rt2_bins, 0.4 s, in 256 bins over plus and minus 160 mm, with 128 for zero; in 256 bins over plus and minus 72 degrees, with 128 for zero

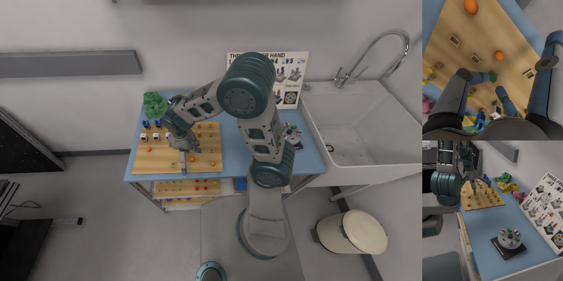R 418 266 62, 17 0 -99, 0 100 -1, 25, tips 0 -22 157, 124 0 138, 0 22 157, -124 0 138. Base. Head -2 57. Camera 10 161 730, 55 -2 -83, -3 -100 0

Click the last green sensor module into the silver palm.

0 130 127 117 128 127 129 207 128 125 128 128 128 128 128 130 128 128 128 128 128 128 128 128 128
